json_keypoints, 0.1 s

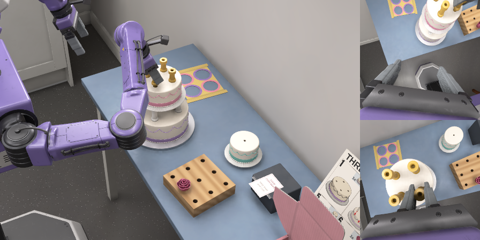R 557 -60 268, 41 -3 -91, -8 -100 0, 24. L 375 147 334, 32 -16 -93, -44 -90 0, 94. Base. Camera -41 -1410 1474, 33 65 -69, 89 -45 1
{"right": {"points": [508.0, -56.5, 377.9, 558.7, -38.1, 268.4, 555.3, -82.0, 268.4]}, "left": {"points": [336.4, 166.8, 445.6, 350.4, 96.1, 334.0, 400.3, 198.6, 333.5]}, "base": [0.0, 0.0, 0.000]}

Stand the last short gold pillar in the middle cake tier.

{"right": {"points": [509.2, -56.1, 361.6, 558.0, -49.9, 251.7, 556.5, -69.8, 251.7]}, "left": {"points": [337.6, 167.1, 445.7, 351.5, 96.4, 334.1, 401.3, 198.9, 333.6]}}
